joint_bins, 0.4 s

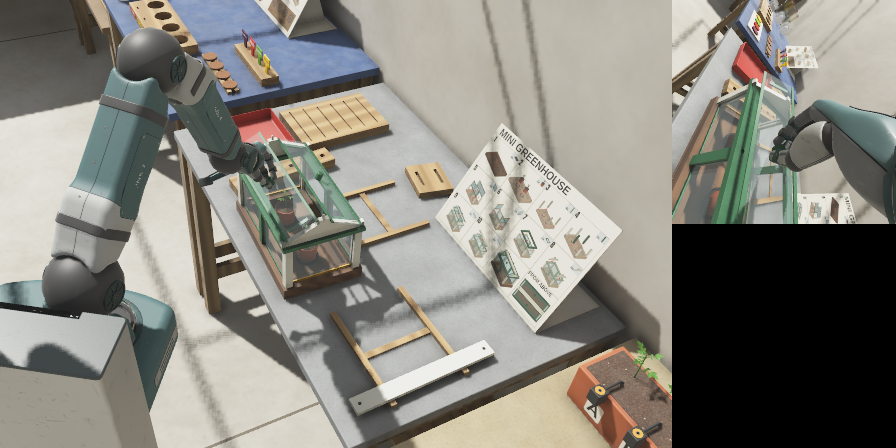R joints 15 37 117 -24 -29, 622 -154 221, 20 -36 -91, 98 14 16, 8, tips 16 35 125, 22 57 125, 4 58 125. Torso joints 768. Base. Camera -581 -427 1233, 73 7 -68, 14 -99 5

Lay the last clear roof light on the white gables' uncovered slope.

129 128 116 157 135 0 128 128 128 128 128 128 128 128 128 128 128 128 128
